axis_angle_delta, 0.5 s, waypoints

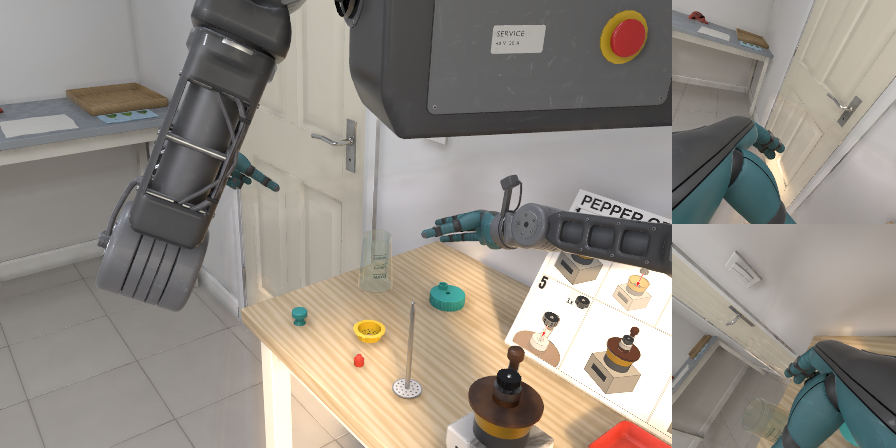R 355 -75 169, 46 83 -32, 80 -54 -26, 96, tips 15 -12 123, 21 106 124, 4 106 125, -13 107 122. L 489 236 237, 20 -77 -61, -93 -34 13, 96, tips 15 12 123, 23 -106 124, 6 -106 125, -10 -40 66. Base. Camera -594 312 635, 89 -19 -41, -20 -98 1

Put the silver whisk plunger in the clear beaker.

right position: 2.1 2.9 -4.9; rotation: -0.06 -0.80 -0.60 16.5
left position: 0.0 0.0 0.0; thumb: 0.0 0.0 0.0; index: -0.1 0.0 0.0; middle: 0.0 0.0 0.0; ring: 0.0 0.0 0.0
base: 0.0 0.0 0.0
